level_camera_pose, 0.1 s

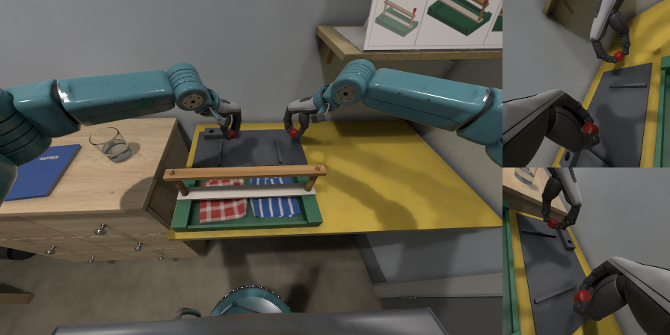R 140 363 433, 0 100 0, -57 0 82, 19, tips 15 30 125, 21 63 125, 5 64 125. L -64 362 426, 0 100 3, -52 2 -86, 19, tips 15 -30 125, 21 -63 126, 4 -64 125. Base. Head -2 52. Camera 478, 0 79 62, 100 0 0
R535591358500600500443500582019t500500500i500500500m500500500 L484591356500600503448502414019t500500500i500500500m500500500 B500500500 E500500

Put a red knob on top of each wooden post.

R536583350500600500434500575004t500506498i500496499m500497499 L477583348500600501439501421004t501494499i500504499m500502499 E500499
